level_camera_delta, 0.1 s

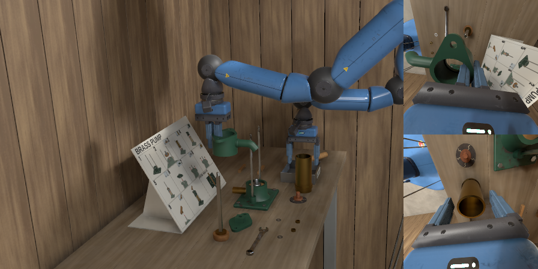R 323 600 1696, 0 100 0, -93 0 36, 83. L 12 436 1424, 0 100 0, -93 0 37, 11. Base. Camera 1497, -2 27 96, 100 6 0

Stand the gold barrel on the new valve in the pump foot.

R501499500500500500460 L501497500500500499489 B500500500
